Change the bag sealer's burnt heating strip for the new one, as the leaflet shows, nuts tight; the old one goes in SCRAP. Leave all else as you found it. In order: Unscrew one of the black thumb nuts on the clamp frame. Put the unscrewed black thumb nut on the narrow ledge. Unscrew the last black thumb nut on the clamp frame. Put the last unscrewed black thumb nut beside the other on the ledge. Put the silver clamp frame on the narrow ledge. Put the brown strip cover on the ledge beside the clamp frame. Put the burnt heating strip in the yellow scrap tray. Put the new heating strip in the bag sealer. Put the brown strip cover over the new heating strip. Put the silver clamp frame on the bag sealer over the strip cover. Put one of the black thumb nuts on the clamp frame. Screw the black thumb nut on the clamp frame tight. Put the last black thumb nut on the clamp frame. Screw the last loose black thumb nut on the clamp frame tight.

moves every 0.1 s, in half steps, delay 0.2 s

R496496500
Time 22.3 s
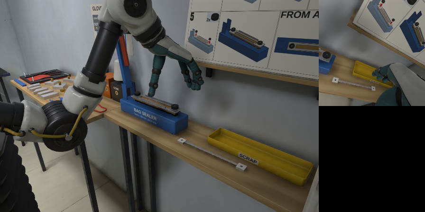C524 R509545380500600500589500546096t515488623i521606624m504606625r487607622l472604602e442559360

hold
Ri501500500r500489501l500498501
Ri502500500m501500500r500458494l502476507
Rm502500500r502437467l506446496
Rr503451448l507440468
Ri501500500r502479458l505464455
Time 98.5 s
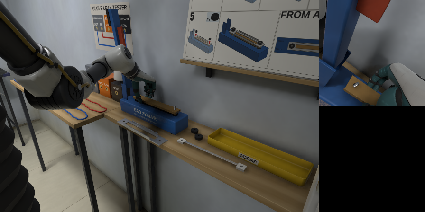C524 R484583458505600500570497571026t515526624i524566625m507567624r490540560l479540554e443537363

R498470498
R498468498
R498466498r499501499l500501499
R498468498
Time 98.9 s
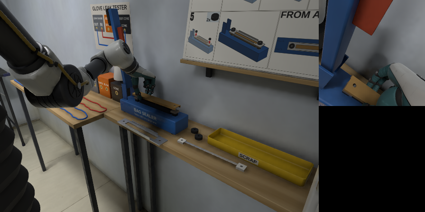C524 R484578458505600500570497571026t515526624i524566625m507567625r490541557l479541552e443536364

R498478498
Rt504534487r500502499
hold
hold
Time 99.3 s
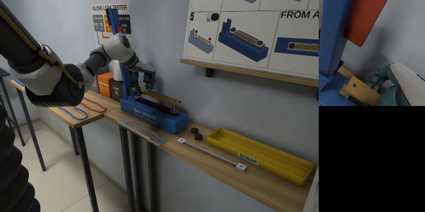C524 R484575458505600499570497571026t515526624i524566625m507567625r490542557l478542551e443536364

R485498472500496498500
R474502447500490498500
R466516429500486500500
R468524429500484500500
R468536431498484500500
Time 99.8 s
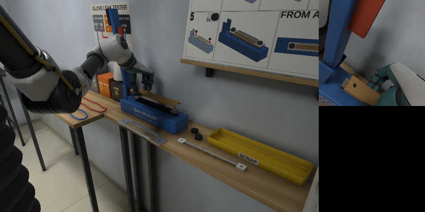C524 R482575453506600499568496574026t515526624i524566625m507567625r490543556l478542551e441540358

R470540435498484500500
R472544443500486500500
R474546451500490500500
R481544465500494500500
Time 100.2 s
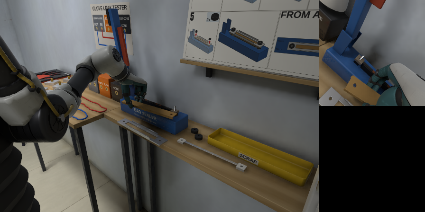C524 R475582439506600500559497581026t515526624i524566625m507567625r490543556l478542551e439547343

R489538478
R494536488
R498530496
R498524500
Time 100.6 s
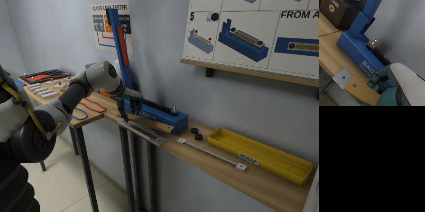C524 R472592431506600500554496584026t515526624i524566625m507567625r490543556l478542551e436549333

R500516500
R498510500
R498506498
Rt505534487m498483493
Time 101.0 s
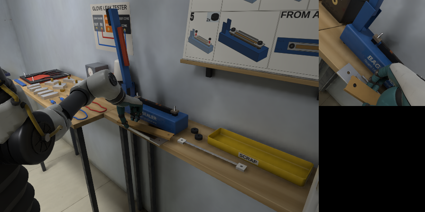C524 R472598431506600500554496584026t515526624i524566625m507567625r490543556l478542551e436549333

R498498500
hold
hold
Rt502526491i498487496m500488495
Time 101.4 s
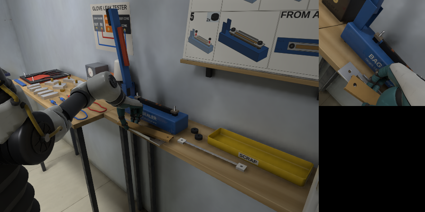C524 R472599431506600500555497584026t516526624i524567625m505566625r490543556l478542551e436549333

Rt500509498i499496499m500496499
Rt500499500i500501500m500501500
Rt500497500i501503500m500503500
Rt500496500i501505500m500505500
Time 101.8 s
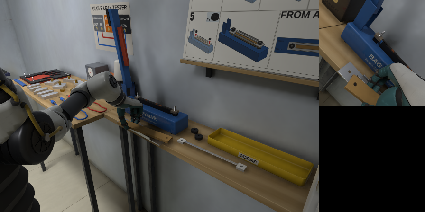C524 R472599431506600500555497584027t517525624i523567625m505567625r490543556l478542551e436549333

Rt499495500i500506500m500506500r500498503l501498503
Rt499497500i500503500m501504500r500497504l500499503
Rt499499500r500498506l500499504
Rt499501500l500499502
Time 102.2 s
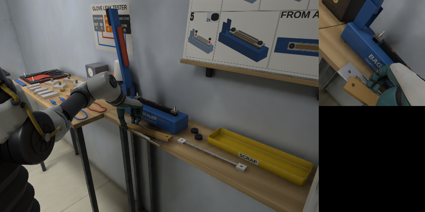C524 R472599431506600500555496584037t517520624i524573625m505572625r490542557l478542552e436549333

Rl500500502
R498494500r500500502l500500502
R498492500r500500502
R498490500r500500502l500500502
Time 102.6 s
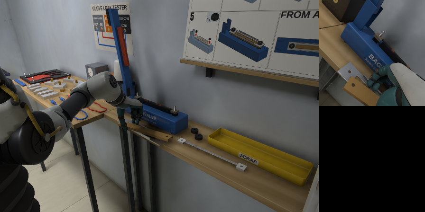C524 R472599431506600500555496584039t515520624i524574625m506574625r490540562l478540556e436549333

R498484498r500500502
R498478498
R498468498r500500501l501499501
R498464500
